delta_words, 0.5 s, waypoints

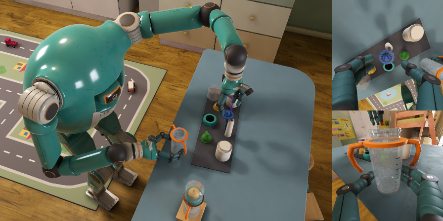R 46 1054 690, 93 22 29, 30 -1 -95, 53, tips 0 -35 146, 12 34 147, -12 34 147. L 242 935 788, 5 99 -10, -75 -3 -67, 61, tips 0 39 146, 12 -38 147, -12 -39 147. Base. Camera 1893, 0 77 63, 100 0 0

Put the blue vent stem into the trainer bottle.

R close 15t500512498i500490499m500491499 L down 35 near 1 close 12t500495500i500504500m500504500 B500500500
